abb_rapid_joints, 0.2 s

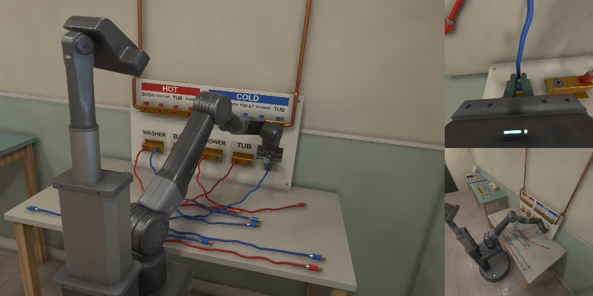R joints 22 52 50 14 52 -29, 743 -297 938, 47 2 -88, -1 100 1, 11. Torso joints 397. Base. Camera -701 -380 1531, 92 19 -34, 23 -97 6
MoveAbsJ [21.9,52.2,50.5,14.1,52.0,-28.8], vmax, fine, tool0;
g_MoveTo 10.7;
Set_torso [396.7];
Set_base [0.0,0.0,0.0];

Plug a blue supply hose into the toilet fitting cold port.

MoveAbsJ [22.1,51.5,51.5,14.4,51.4,-29.2], vmax, fine, tool0;
g_MoveTo 35.7;
